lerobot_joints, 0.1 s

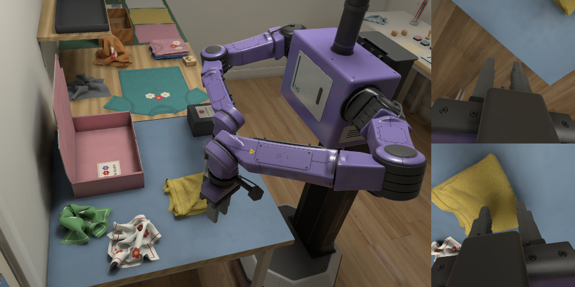R joints 77 9 91 92 -74 -108 -136, 443 66 85, 11 -1 -99, -96 27 -11, 39. L joints 118 57 59 101 -48 -95 7, 515 287 176, 1 -2 -100, -87 -50 0, 27. Torso joints 730. Base. Camera 750 825 896, -28 -71 -64, -95 31 7
{"right_j1.pos": 77.5, "right_j2.pos": 8.7, "right_j3.pos": 90.7, "right_j4.pos": 92.4, "right_j5.pos": -74.2, "right_j6.pos": -108.5, "right_j7.pos": -135.5, "right_grip.pos": 42, "left_j1.pos": 117.9, "left_j2.pos": 56.6, "left_j3.pos": 58.6, "left_j4.pos": 100.6, "left_j5.pos": -47.7, "left_j6.pos": -94.7, "left_j7.pos": 7.2, "left_grip.pos": 28, "t1.pos": 729.6, "forward.pos": 0.0, "left.pos": 0.0, "turn_left.pos": 0.0}

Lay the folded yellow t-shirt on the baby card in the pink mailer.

{"right_j1.pos": 76.0, "right_j2.pos": 7.7, "right_j3.pos": 91.3, "right_j4.pos": 92.3, "right_j5.pos": -75.5, "right_j6.pos": -109.2, "right_j7.pos": -142.1, "right_grip.pos": 45, "left_j1.pos": 118.3, "left_j2.pos": 56.8, "left_j3.pos": 58.3, "left_j4.pos": 100.5, "left_j5.pos": -47.0, "left_j6.pos": -95.6, "left_j7.pos": 8.0, "left_grip.pos": 32, "t1.pos": 728.5, "forward.pos": 0.1, "left.pos": 0.0, "turn_left.pos": 0.0}
